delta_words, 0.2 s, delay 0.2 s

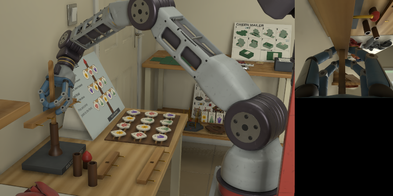R -301 420 1208, -18 71 -68, 97 0 -25, 24, tips 18 -23 146, 18 16 146, -18 5 141, -18 -6 141. Base. Camera 614, 1 30 95, 100 -2 0

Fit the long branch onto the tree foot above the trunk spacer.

R down 35 away 1 tipaway 0 close 15t500510497i500484493m500492496r500508496
